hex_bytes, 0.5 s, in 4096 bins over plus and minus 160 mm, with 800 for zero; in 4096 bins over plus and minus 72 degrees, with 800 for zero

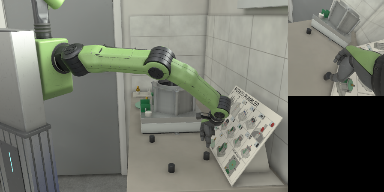R 257 521 1010, -2 100 1, -2 -1 100, 42, tips 15 18 124, 24 75 125, 6 75 125, -10 40 66. Base. Camera 1360, -1 30 95, 100 2 0

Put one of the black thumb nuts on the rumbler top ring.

80878086180D7EC81090A800800800800800800800800800800800800800800800
